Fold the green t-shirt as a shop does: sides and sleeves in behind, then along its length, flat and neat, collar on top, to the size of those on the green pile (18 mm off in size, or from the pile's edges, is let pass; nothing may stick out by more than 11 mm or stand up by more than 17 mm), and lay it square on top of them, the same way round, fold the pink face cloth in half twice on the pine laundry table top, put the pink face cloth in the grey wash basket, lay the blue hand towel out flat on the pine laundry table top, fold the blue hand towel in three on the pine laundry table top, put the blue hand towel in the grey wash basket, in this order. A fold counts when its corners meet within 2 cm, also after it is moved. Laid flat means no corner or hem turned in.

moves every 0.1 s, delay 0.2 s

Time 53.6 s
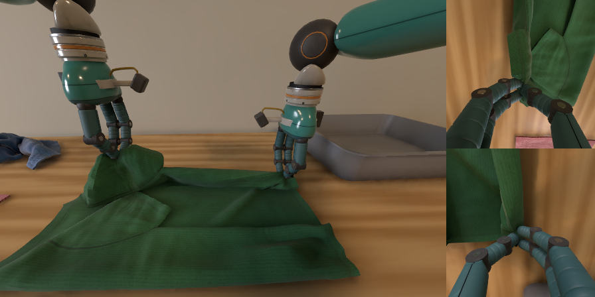C527 R536553323500600500494500600000t500490646i512503646m488503648e599477285 L448536315500600500506500400000t500507646i512495646m488495647e390469269 E497527

R500502494 L501513480
R500501495 L501514480
R501502495 L500515481
R501503494 L501515481
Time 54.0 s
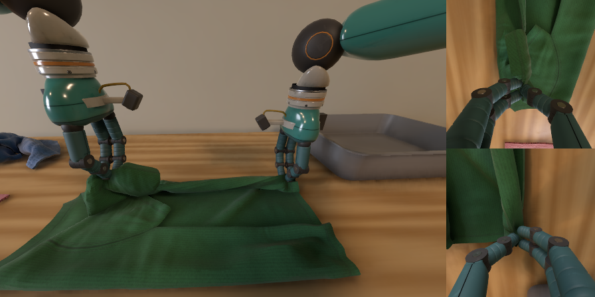C527 R536553321500600500494500600000t500490646i512503646m488503648e600477285 L449541306500600500506500400000t500507646i512495646m488495647e387470266 E497527

R501503494 L502516482
R500503495 L501516483
R500503495 L500516484
R500502496 L500514486
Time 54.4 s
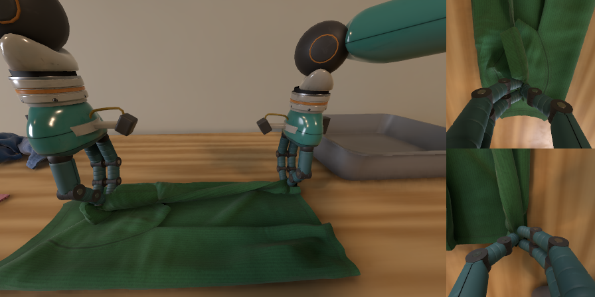C527 R536555318500600500494500600000t500490646i512503646m488503648e601478284 L449549297500600500506500400000t500507646i512495646m488495647e385473264 E497527

R500502497 L501511489
R500502498 L501507492
L500504496
hold
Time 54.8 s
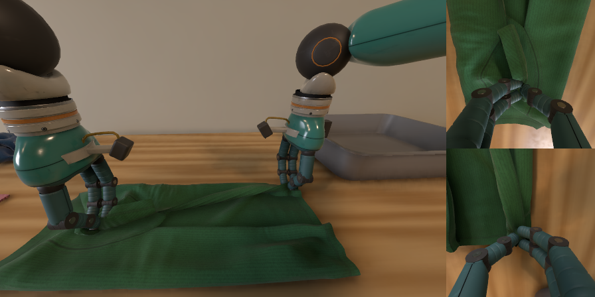C527 R536556317500600500494500600000t500490646i512503646m488503648e601478284 L450553293500600500506500400000t500507646i512495646m488495647e384476263 E497527

hold
hold
L500495504
L499489508
L499483513
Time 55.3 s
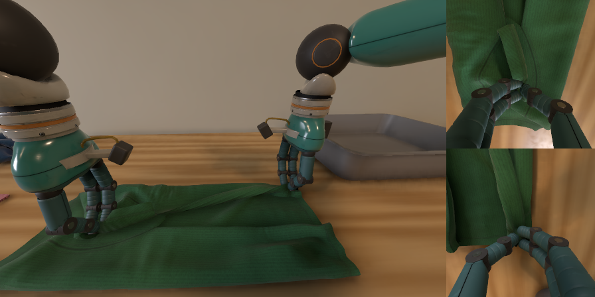C527 R536556317500600500494500600000t500490646i512503646m488503648e601478284 L450553293500600500506500400000t500507646i512495646m488495647e384476263 E497527

L498480517
L498477522
L498478525
L498479528
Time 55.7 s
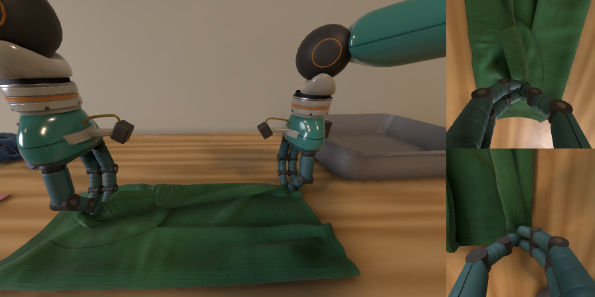C527 R536556317500600500494500600000t500490646i512503646m488503648e601478284 L449544300500600500506500400000t500507646i512495646m488495647e385472264 E497527

L498481529
L498483531
L497485533
L497488534e515494512
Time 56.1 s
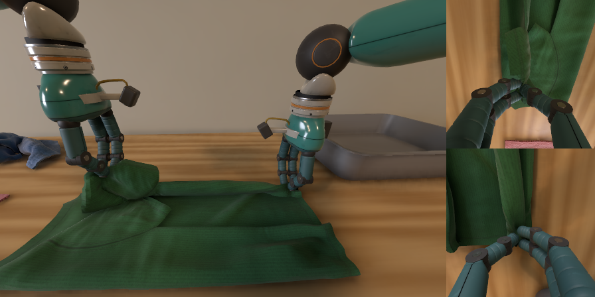C527 R536556317500600500494500600000t500490646i512503646m488503648e601478284 L448537311500600500506500400000t500507646i512495646m488495647e389468268 E497527

L498493533
L498500533
L497506532
L497511530
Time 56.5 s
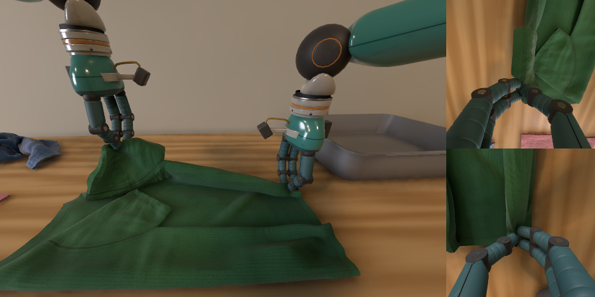C527 R536556317500600500494500600000t500490646i512503646m488503648e601478284 L447533328500600499506499400000t500507646i512495646m488495647e396468274 E497527

L498514526
L499513520
L499509513
L499503504
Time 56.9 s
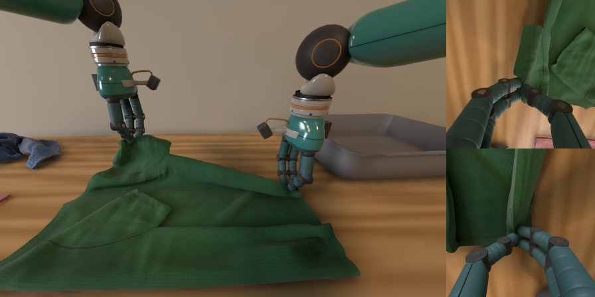C527 R536556317500600500494500600000t500490646i512503646m488503648e601478284 L446538338500600499506499400000t500507646i512495646m488495647e404472278 E497527

L499498495
L500493489
L500491485
L500491481
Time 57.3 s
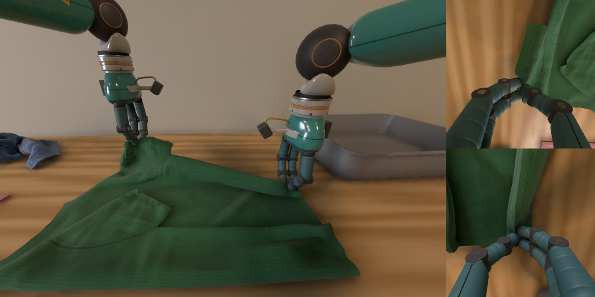C527 R536556317500600500494500600000t500490646i512504646m488503648e601478284 L445538339500600500506500400000t500507646i512495646m488495647e403471278 E497527

L500493478
L499496475
L499498475
L500501474
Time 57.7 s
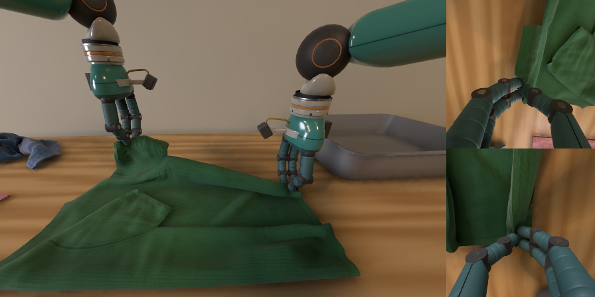C527 R536556317500600500494500600000t500490646i512503646m488503648e601478284 L445535329500600500506500400000t500507646i512495646m488495647e396469273 E497527

L501503474
L501505475
L500506476
L500509477
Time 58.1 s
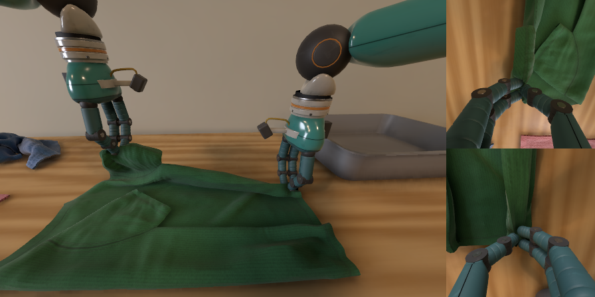C527 R536556317500600500494500600000t500490646i512503646m488503648e601478284 L446536317500600500506501400000t500507646i512495646m488495647e390469269 E497527

L501512478
L501515479
L501517479e494503494
L501517479
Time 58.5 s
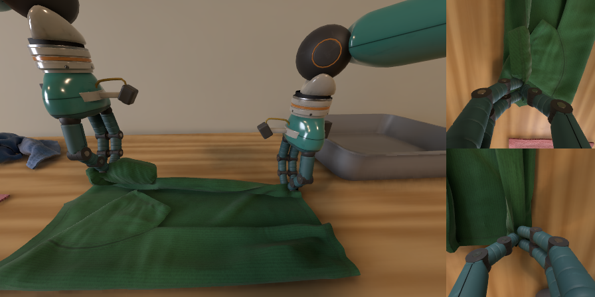C527 R536556317500600500494500600000t500490646i512503646m488503648e601478284 L446541308500600500506500400000t500507646i512495646m488495647e386470265 E497527

L501515480
L501516480
L501515481
L501513483499500500500
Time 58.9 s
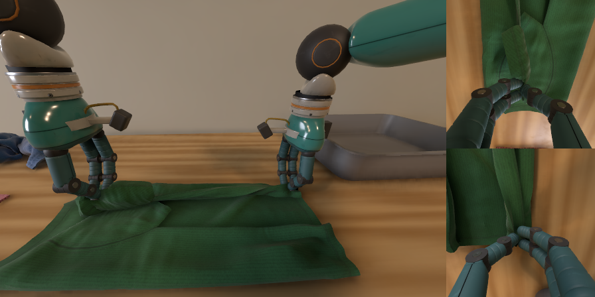C527 R536556317500600500494500600000t500490646i512503646m488503648e601478284 L447547300500600500506500400000t500507646i512495646m488495647e384473263 E497527

L501511487
L501509490
L501506493
L500503496
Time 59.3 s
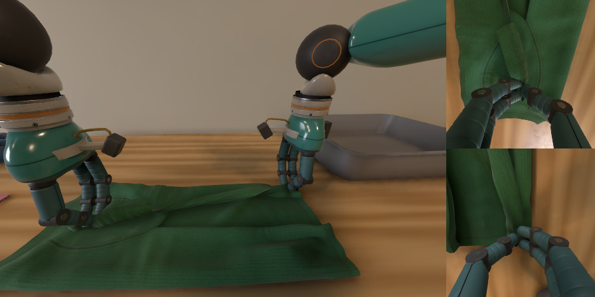C527 R536556317500600500494500600000t500490646i512503646m488503648e601478284 L447553293500600500506500400000t500507646i512495646m488495647e383475261 E497527

hold
hold
hold
R500500499
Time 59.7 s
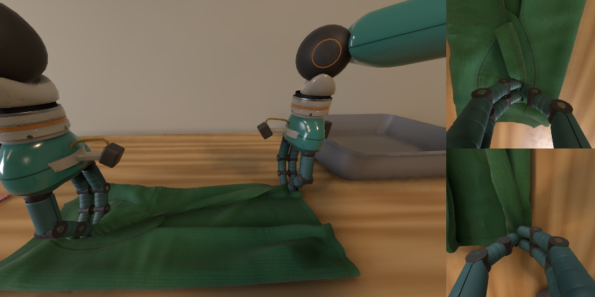C527 R536556317500600500494500600000t500490646i512503646m488503648e601478284 L447554291500600500506500400000t500507646i512495646m488495647e382476261 E497527

R500499498t500507496i500499498m500495496 L500499500t500493496i500503498m500505497
R501499498t500489500i500517501m500515500 Lt500512500i500485501m500486500
R501499498t500474500i500529501m500531500 L500499500t500528500i500474501m500476500
R500500498t500471500m500529500 Lt500529500i500468500m500468499
R500500498i500524500m500525499 L500499501t500524500m500475500
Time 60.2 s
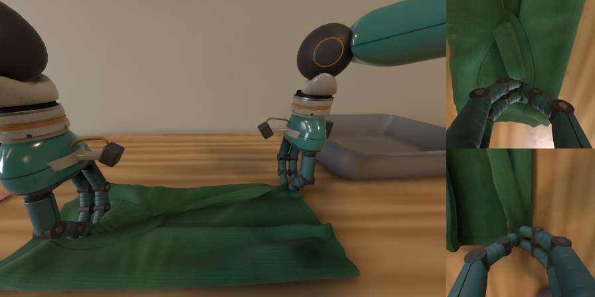C527 R536555316500600500494500600027t500476646i512521647m488520648e602478283 L447554291500600500506500400025t500523646i512480647m488482647e382476261 E497527

R500499498m500513499 L500499501t500511499i500487499m500485499
R500499498t500497500i500507499 L500499500
L500499500
R500499498 L500499500m500499500
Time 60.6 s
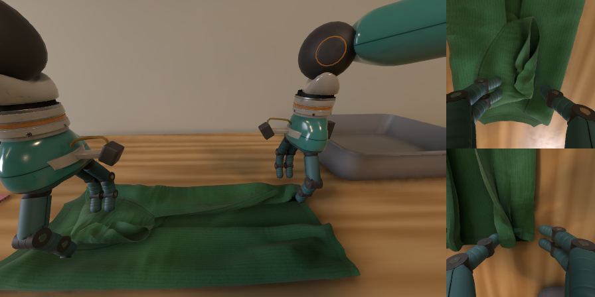C527 R536555315500600500494500600059t500461645i512538646m488537647e602478283 L447553292500600500506500400059t500539645i512462646m488462646e382475261 E497527

R500499496498500500500 L500498501499500500500
R500499494497500500500 L501498501497500500500
R500498494497500499500 L502498501496500499500
R501498493497500499500 L502499501496500499500
